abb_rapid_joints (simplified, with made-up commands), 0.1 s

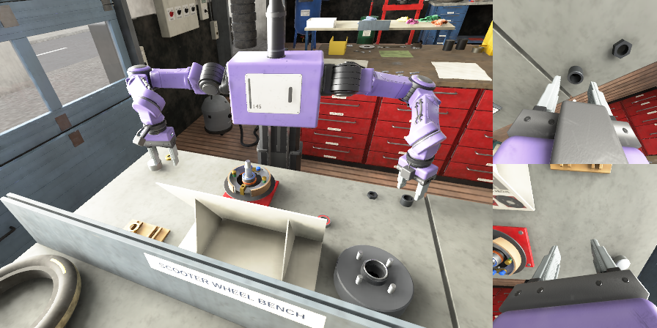R joints 150 87 34 129 -50 -111 -109, 380 -340 173, 0 0 -100, 10 -99 0, 59. L joints 117 117 54 129 -73 -117 1, 291 478 68, -9 12 -99, -81 -59 0, 55. Torso joints 821. Base. Camera 1023 128 672, -78 -22 -59, -22 97 -7
T_ROB_R: MoveAbsJ [150.0,87.2,33.9,129.1,-49.7,-111.4,-109.0], v10, fine, tool0;
T_ROB_R: g_MoveTo 59.1;
T_ROB_L: MoveAbsJ [116.9,117.0,54.1,128.5,-72.5,-117.0,0.7], v10, fine, tool0;
T_ROB_L: g_MoveTo 54.8;
Set_torso [821.3];
Set_base [0.0,0.0,0.0];

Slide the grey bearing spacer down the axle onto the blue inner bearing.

T_ROB_R: MoveAbsJ [149.9,87.1,33.9,129.2,-49.7,-111.3,-109.0], v10, fine, tool0;
T_ROB_L: MoveAbsJ [117.3,117.6,49.4,126.9,-78.4,-111.6,-2.6], v200, fine, tool0;
T_ROB_L: g_MoveTo 55.3;
Set_base [-0.2,0.0,0.0];
